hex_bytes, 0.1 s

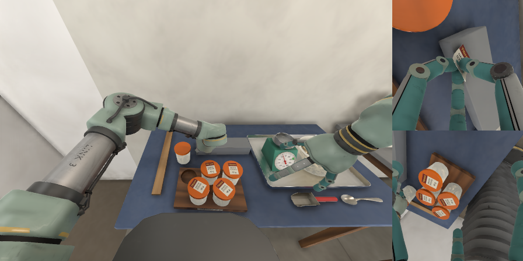R 290 346 227, -22 95 21, -13 18 -97, 142, tips 0 -83 146, 71 41 147, -71 41 146. L 30 497 462, -14 83 54, -20 -56 80, 0, tips 0 11 145, 7 -3 144, -5 -3 145. Base. Head 0 40. Camera 1368, 0 65 76, 100 0 0

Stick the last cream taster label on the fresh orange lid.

80080080080080080000080080080080080080080080080086A88473C7FD8307BBFFF8007F08007F380E7FF80F8017FD800800800800800
